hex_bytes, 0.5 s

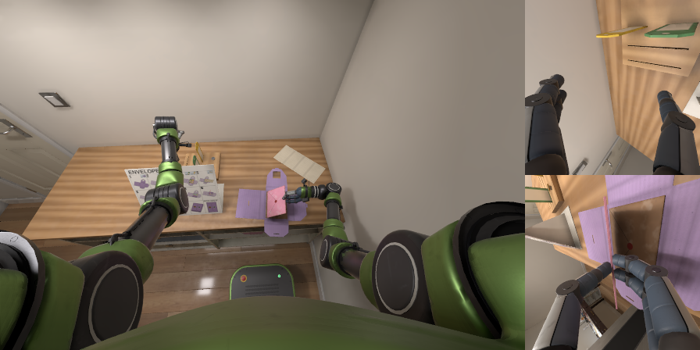R 124 859 390, -75 67 4, 66 75 -4, 0, tips 0 -8 145, 12 7 146, -12 7 146. L -450 715 634, -20 77 61, -15 59 -79, 126, tips 0 75 145, 12 -74 147, -12 -74 147. Base. Camera 1776, 0 85 53, 100 0 0

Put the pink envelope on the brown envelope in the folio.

81397C8A273881C83AFFF8007CF81280082781980081A80E800800800800800800000800800800800800800800800800800800800
